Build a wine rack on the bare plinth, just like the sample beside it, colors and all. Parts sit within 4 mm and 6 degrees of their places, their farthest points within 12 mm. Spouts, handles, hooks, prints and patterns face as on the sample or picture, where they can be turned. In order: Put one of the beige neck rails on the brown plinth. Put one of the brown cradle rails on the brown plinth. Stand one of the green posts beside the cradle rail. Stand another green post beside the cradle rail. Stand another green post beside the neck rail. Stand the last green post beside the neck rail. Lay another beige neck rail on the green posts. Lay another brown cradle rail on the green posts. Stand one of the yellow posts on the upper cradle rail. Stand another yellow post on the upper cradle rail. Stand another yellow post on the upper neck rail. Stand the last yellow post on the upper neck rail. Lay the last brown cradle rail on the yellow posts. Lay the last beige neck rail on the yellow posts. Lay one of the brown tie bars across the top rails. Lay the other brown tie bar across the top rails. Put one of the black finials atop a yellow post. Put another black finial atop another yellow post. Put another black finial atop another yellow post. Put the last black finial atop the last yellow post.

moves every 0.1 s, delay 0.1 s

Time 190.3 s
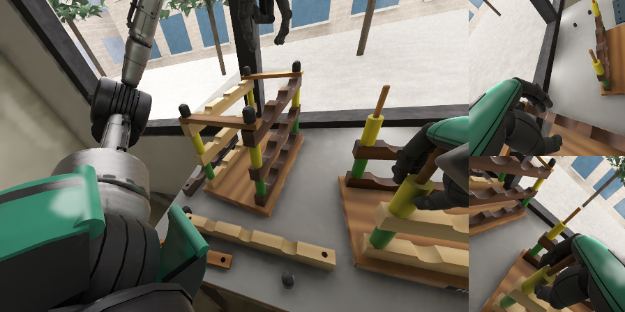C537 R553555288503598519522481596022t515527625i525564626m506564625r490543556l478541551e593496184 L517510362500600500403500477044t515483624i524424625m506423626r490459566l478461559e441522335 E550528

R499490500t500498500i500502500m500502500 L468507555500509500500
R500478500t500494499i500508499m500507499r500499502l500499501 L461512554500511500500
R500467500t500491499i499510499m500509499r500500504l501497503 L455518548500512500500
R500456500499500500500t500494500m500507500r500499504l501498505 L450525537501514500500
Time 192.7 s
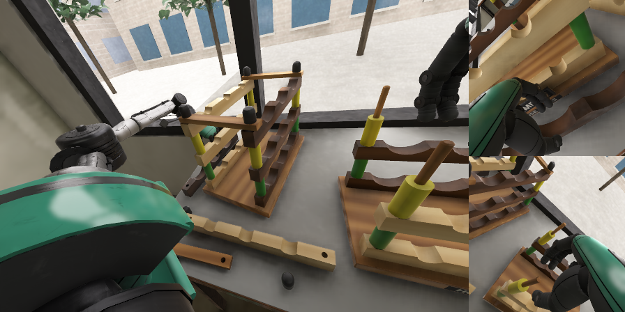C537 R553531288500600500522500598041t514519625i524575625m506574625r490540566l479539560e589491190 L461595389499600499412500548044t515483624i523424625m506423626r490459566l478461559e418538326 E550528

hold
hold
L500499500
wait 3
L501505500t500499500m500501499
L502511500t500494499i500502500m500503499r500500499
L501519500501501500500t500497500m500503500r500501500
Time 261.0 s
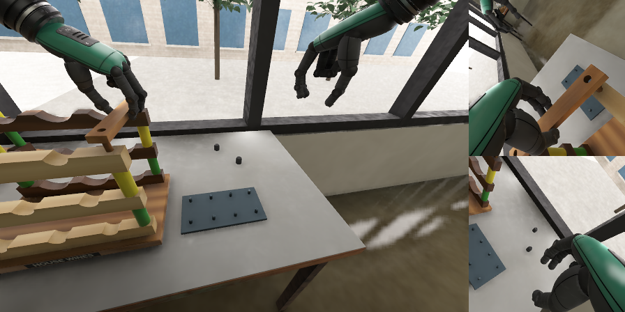C536 R544523334501600500440500580041t514519625i524575625m506574625r490540566l479539560e617515269 L450534331502599517400503493023t515473624i523434625m507435625r490457556l478458551e394522256 E488522

L501500501
L501497500498501500500
L500497500
L499498500499502499500
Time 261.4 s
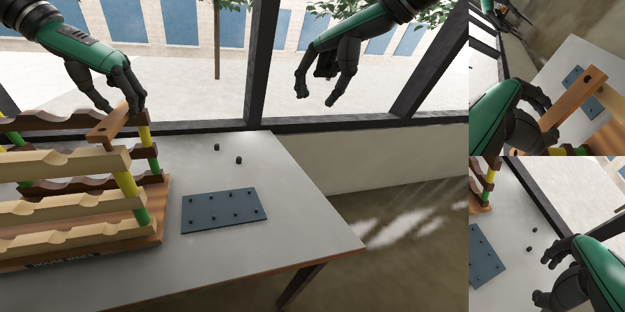C536 R544523334501600500440500580041t514519625i524575625m506574625r490540566l479539560e617515268 L450534331502599515400503493023t515473624i523434625m507435625r490457556l478458551e395522257 E488522

hold
L500499499500502500500
hold
hold
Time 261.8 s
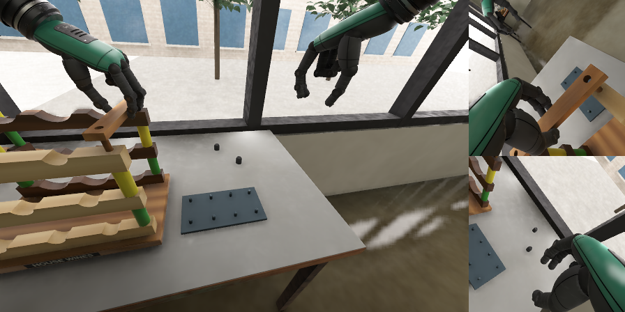C536 R544523334501600500440500580041t514519625i524575625m506574625r490540566l479539560e617515269 L450534331503599515400504495023t515473624i523434625m507435625r490457556l478458551e395522257 E488522

L500501500502500500500
L500502499503500501500
L500504499503500501500
L500504500
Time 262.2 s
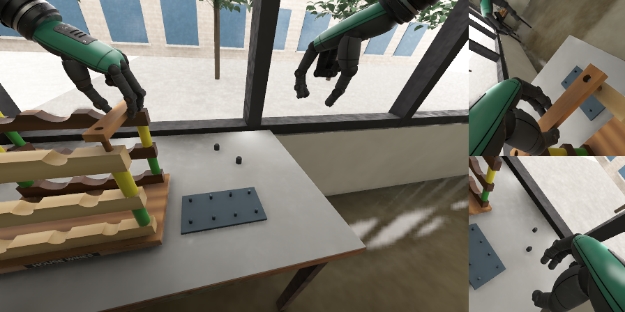C536 R544523334501600500440500580041t514519625i524575625m506574625r490540566l479539560e617515269 L450534331502599517400503495023t515473624i523434625m507435625r490457556l478458551e394522256 E488522

L500504500501501500500
Lt499486497i500508498m499505498
hold
L500499499500500500500
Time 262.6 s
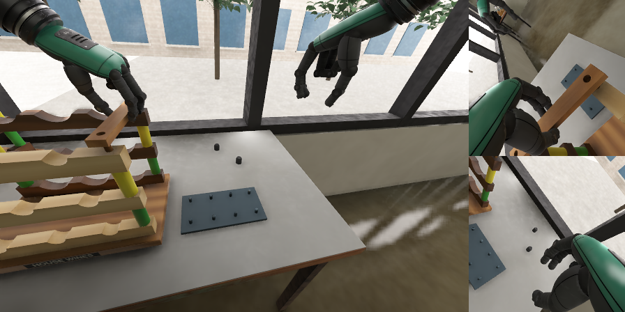C536 R544523334501600500440500580041t514519625i524575625m506574625r490540566l479539560e617515268 L450535331502598519400503496023t515473624i523434625m506435625r490457556l478458551e393523256 E488522

L500500500t499482495i499510497m500507498
L500502501500499499500t500471490i498515495m500512495r500500501
L500506501500498498500t501467487i498517494m500514494
L500510501500498498500t501466487i498518494m499515494e496503496
L500513501r500500499e496504496
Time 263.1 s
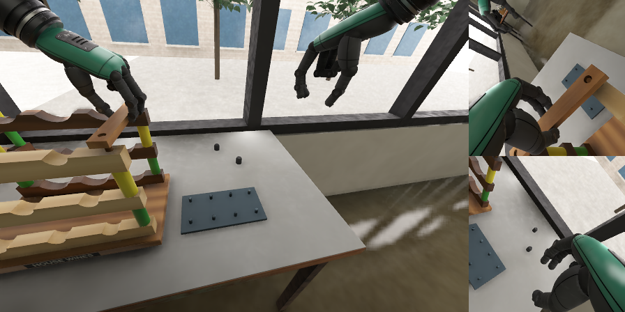C536 R544523334501600500440500580041t514519625i524575625m506574625r490540566l479539560e617515269 L450537331503598519400505493022t515472624i524434625m507436625r490457557l478458551e392524255 E488522

L500514501e497504497
L500514501t502466486
hold
L500513502
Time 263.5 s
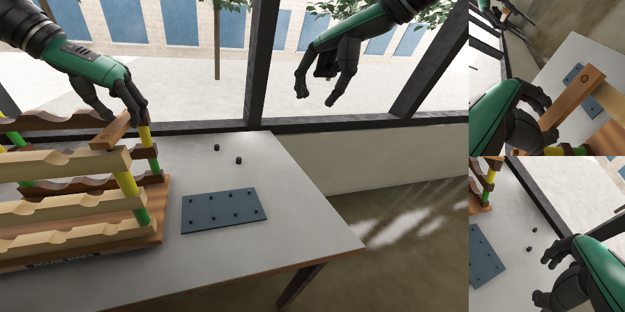C536 R544523334500600501440500580041t514519625i524575625m506574625r490540566l479539560e617515269 L449540332504598520400505493022t514472624i525435625m505436625r490457556l478458551e391526254 E488522

Lt502474489i497514495m500513494
Lt501490497i497513495
Lm500506498
Lt501491497i499510497m500504499
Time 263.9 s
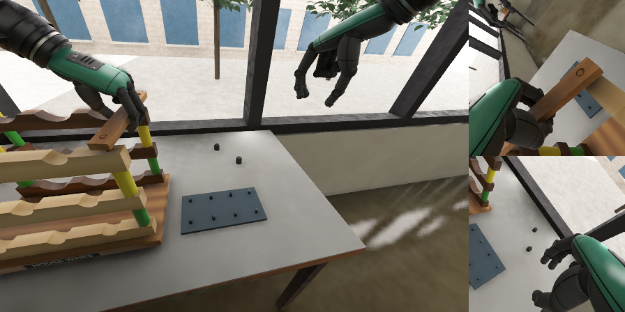C536 R544523334501600500440500580041t514519625i524575625m506574625r490540566l479539560e617515268 L450543332504598519400505493000t515454619i523444622m505448620r490457556l478458551e391526254 E488522

Lt500496498i500503499m500501499
Lt500499499i500499500m500498500
Lt500500499i500498500m500498500
Lt500500499i500498500m500497500
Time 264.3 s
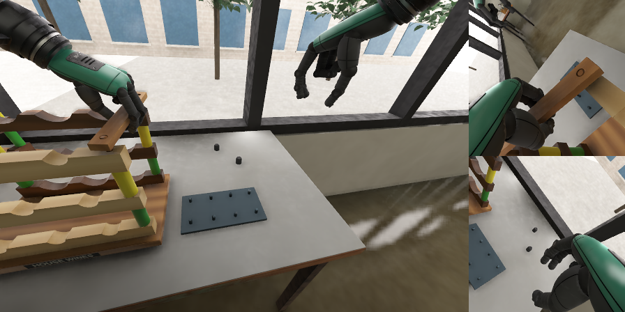C536 R544523334501600500440500580041t514519625i524575625m506574625r490540566l479539560e617515268 L449543332504598519400505493000t515457620i523442623m506447621r490457556l478458551e391526254 E488522

Lt500501500i500498500m500497500
Lt499507501i500494500m500491501r500501502l500501501
Lt499520504i500485502m500485503
Lt500520504m500485503r500502506l501502505
Li500493502m501490503r500501504l501501504
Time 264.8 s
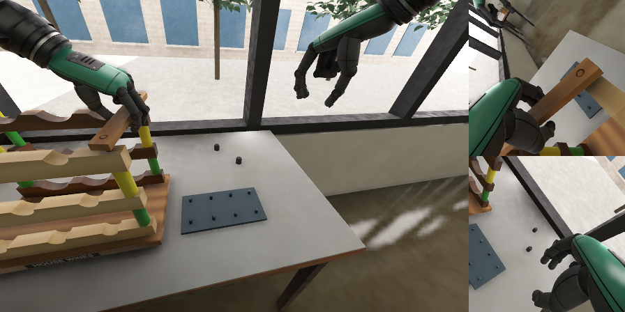C536 R544523334501600500440500580041t514519625i524575625m506574625r490540566l479539560e617515269 L449542332504598519400505493014t514465621i523434623m506437622r490458557l478459552e391526254 E488522

Lt501506501m501495502l501502503
Lt500503501i500500501m500497501r500500502l500501503
hold
Lt500501500m500499500r500500502
